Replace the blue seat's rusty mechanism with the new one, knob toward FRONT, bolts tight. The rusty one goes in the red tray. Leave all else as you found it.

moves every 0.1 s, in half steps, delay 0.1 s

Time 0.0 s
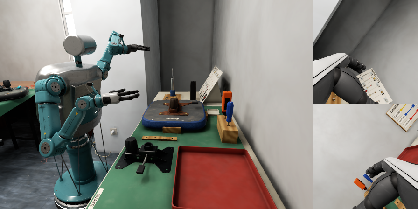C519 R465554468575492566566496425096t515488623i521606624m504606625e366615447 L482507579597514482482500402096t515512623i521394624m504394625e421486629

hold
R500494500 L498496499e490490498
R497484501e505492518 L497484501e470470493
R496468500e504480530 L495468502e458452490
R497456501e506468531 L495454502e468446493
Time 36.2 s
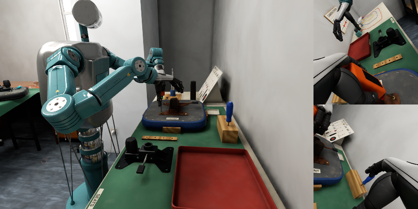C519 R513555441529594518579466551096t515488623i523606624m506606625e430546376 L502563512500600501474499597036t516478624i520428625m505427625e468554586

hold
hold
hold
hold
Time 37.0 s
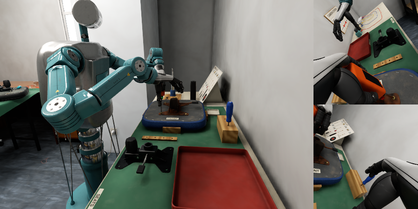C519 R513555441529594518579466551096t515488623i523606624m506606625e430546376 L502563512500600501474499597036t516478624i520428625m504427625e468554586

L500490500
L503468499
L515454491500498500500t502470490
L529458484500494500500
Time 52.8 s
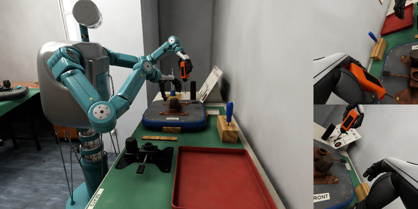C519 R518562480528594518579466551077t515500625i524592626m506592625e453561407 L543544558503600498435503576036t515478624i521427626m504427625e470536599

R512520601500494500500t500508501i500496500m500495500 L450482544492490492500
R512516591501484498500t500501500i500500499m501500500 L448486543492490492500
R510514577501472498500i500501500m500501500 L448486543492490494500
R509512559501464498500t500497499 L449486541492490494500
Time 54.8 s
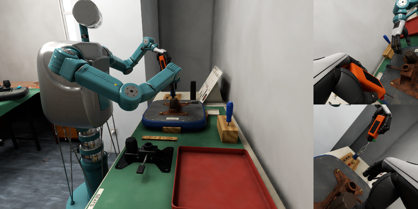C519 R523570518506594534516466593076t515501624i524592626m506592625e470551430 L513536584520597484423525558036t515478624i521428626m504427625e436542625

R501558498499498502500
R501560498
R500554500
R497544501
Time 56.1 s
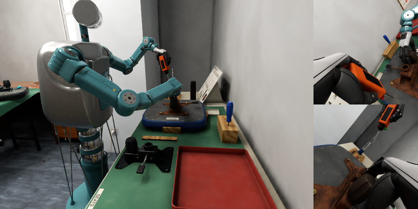C519 R523589518505594533516466593069t515505624i524589626m506588625e466558433 L513536584520597485423525558036t515478624i521428626m504427625e436542625

Rt500505500i500496500m500495500
Rt500505500i500496500m500495500
Rt500505500i500496500m500495500
Rt499500500i500496500m500495500
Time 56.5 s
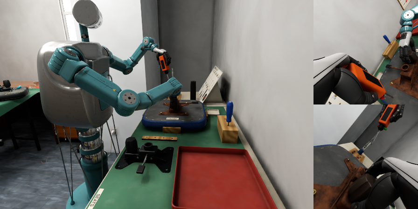C519 R523589518505594533516466593059t515510624i524585626m506583625e466558433 L513536583520597485423525558036t515478624i521428626m504427625e436542625

R500500500t500499500i500496500m500495500
Ri500495500m500495500
Ri500495500m500495500
Ri500495500m500495500
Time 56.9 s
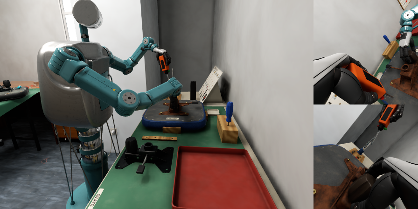C519 R523589518505594533516466593053t515509624i524578626m506576626e466558433 L513536584520597484422525558036t515478624i521428626m504427625e435542625

Ri500495500m501500500
Ri500495500
Rt500507500i500497500m500496499
Rt501519498i499492498m499490497
Rt502529495i499486497m499485496
Rt502531494i498485496m500485495
Rt502532494i498483496m500483495
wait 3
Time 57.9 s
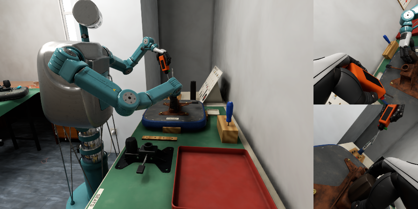C519 R523589518505594533516467593048t515512624i524575625m507575625e466557433 L513536584520597484422525558036t515478624i521428626m504427625e436542625

R501492498
R501484498
R501474498
R500462500
R500450500e510482487
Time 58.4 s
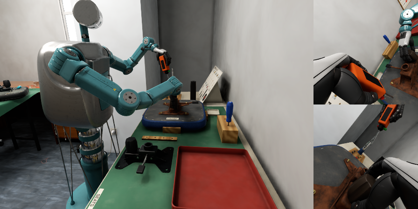C519 R523586518505595532516468593049t515511624i524575625m507574626e467556432 L513536584520597484422525558036t515478624i521428626m504427625e436542625

R499438497e511480485
R498436499505500498500e511480490
R497442501e508482492
R498462499e504490495
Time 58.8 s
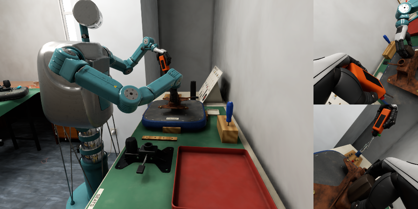C519 R523575517505594532516467593049t515511624i524575625m507574626e469552430 L513536584520597485422525558036t515478624i521428626m504427625e435542625

Re502498496
hold
hold
R498490499
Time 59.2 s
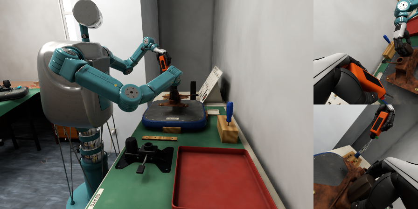C519 R523574517505594533516467593049t515511624i524575625m507574626e470552430 L513536584520597484422525558036t515478624i521428626m504427625e436542625

R498490499504500500500
hold
hold
R498494499505500498500
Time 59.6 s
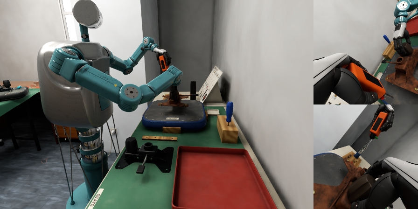C519 R523574517505594533516467593049t515511624i524575625m507574626e470551430 L513536584520597484422525558036t515478624i521428626m504427625e436542625

hold
R499492482504502500500
R499494458503506499500
R499496432503510499500
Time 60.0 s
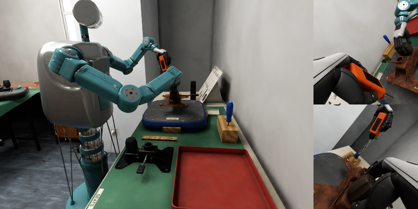C519 R524574514506594533518466592049t515511624i524575625m507574626e469553427 L513536584520597484422525558036t515478624i521428626m504427625e435542625

R500496417503510499500
R499494403504512500500
R498496396504514500500
R499496393503514499500
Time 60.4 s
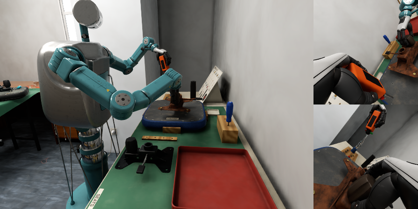C519 R524574494509594533526466590049t515511624i524575625m507574626e462555412 L513536584520597484423525558036t515478624i521428626m504427625e435542624

R499498393503514499500e461496426
R499498393503514499500
R499496393503514497500
R499496393503514497500
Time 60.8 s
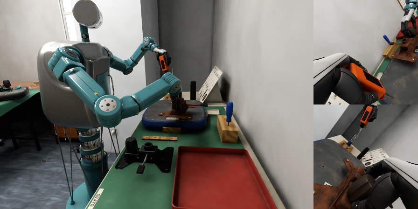C519 R524575469514594532536465587049t515511624i524575625m507574626e453554397 L513536583520597484423525558036t515478624i521428626m504427625e436542625

R499496393503514499500
R499498393503514499500 Lt501470490m501508497
R499496393503516499500
R499498393503516499500
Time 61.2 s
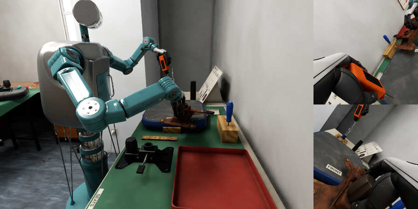C519 R525576449517594531544465583049t515511624i524575625m507574626e443552387 L513536583520597484423525558036t514478624i521428626m504426625e436542625

R499496393503514499500
R499498393503514499500e463480466
R499496393503514497500e465480469
R499496397502514496500e472482475 Lt504470491
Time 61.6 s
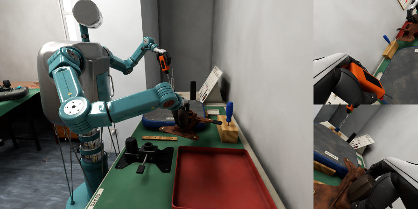C519 R525577426520594529553465577049t515511624i524575625m507574626e436549380 L513536583520597484423525558036t513478624i521428626m505426625e435542624

R498496405501514498500e476486481
R499496419501512498500e482488486
R499494434503508499500e487490490
R499492458503506497500 Lt505470491
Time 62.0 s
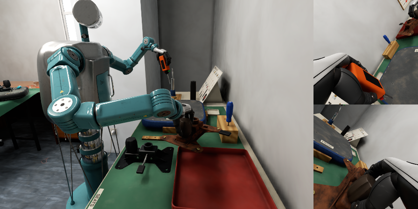C519 R525578408522594527559465573049t515511624i524575625m507574626e432546377 L513536583520597485422525558036t514478624i521428626m505426625e435542624

R499492482
hold
hold
hold
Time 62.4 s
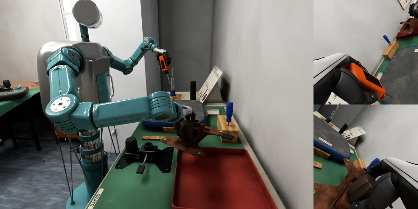C519 R525578406523594527560465572049t515511624i524575625m507574626e432546376 L513536583520597485422525558036t515478624i521428626m505426625e435542625

hold
R497490501502500496500
hold
hold
